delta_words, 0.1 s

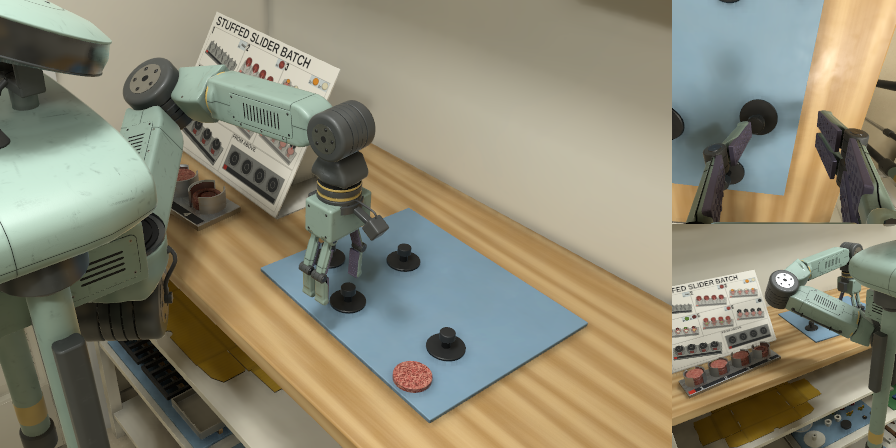R 15 676 894, -1 100 1, -70 0 -71, 72. Base. Camera 757, 1 54 84, 100 -2 0

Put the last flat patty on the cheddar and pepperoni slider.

R right 37 down 1 near 46 tipaway 0 B500500500
